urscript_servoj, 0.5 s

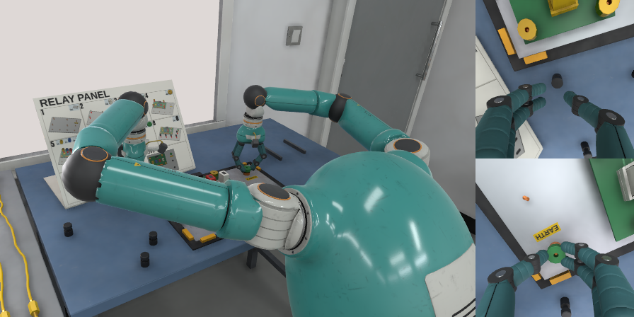R joints 117 48 -67 98 96 -97 12, 501 -49 37, 0 1 -100, 43 90 1, 16, tips 0 -17 145, 12 16 146, -12 16 146. L joints 118 90 -78 104 104 -91 22, 505 327 62, 1 -1 -100, -94 33 -1, 24, tips 0 22 146, 12 -20 146, -12 -20 147. Torso joints 351. Base. Camera -335 650 623, 70 -55 -46, -58 -81 8
servoj([2.0366, 0.8430, -1.1696, 1.7104, 1.6687, -1.6950, 0.2013]) # right
rq_move(223) # right
set_thumb([0.000, -0.017, 0.145]) # right
set_index([0.012, 0.016, 0.146]) # right
set_middle([-0.012, 0.016, 0.146]) # right
servoj([2.0579, 1.5710, -1.3547, 1.8091, 1.8191, -1.5935, 0.3753]) # left
rq_move(205) # left
set_thumb([0.000, 0.022, 0.146]) # left
set_index([0.012, -0.020, 0.146]) # left
set_middle([-0.012, -0.020, 0.147]) # left
set_torso([0.351])
set_base([0.000, 0.000, 0.0000])

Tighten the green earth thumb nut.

servoj([2.0574, 0.8386, -1.2054, 1.7015, 1.6846, -1.6727, 1.2742]) # right
rq_move(253) # right
set_thumb([0.000, 0.005, 0.134]) # right
set_index([0.012, -0.002, 0.139]) # right
set_middle([-0.012, -0.002, 0.139]) # right
servoj([2.0527, 1.5697, -1.3578, 1.8080, 1.8174, -1.5883, 0.3735]) # left
rq_move(206) # left
set_thumb([0.000, 0.021, 0.146]) # left
set_torso([0.352])
set_base([0.000, 0.000, 0.0001])
